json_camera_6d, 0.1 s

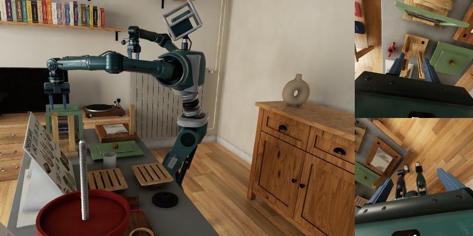R -291 -362 1857, -6 96 27, 24 -25 94, 110. L -586 -53 1378, -4 96 26, 92 -7 40, 46. Base. Camera 593, 6 -96 -27
{"right": {"position": [-0.291, -0.362, 1.857], "rotation": [-0.969, -0.118, 0.216, 0.240, -0.251, 0.938], "gripper": 0.110}, "left": {"position": [-0.586, -0.053, 1.378], "rotation": [-0.401, -0.256, 0.879, 0.915, -0.067, 0.398], "gripper": 0.046}, "base": [0.000, 0.000, 0.000]}

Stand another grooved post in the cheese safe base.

{"right": {"position": [-0.291, -0.362, 1.857], "rotation": [-0.969, -0.117, 0.216, 0.240, -0.251, 0.938], "gripper": 0.110}, "left": {"position": [-0.602, -0.052, 1.369], "rotation": [-0.400, -0.268, 0.876, 0.915, -0.058, 0.400], "gripper": 0.046}, "base": [0.000, 0.000, 0.000]}
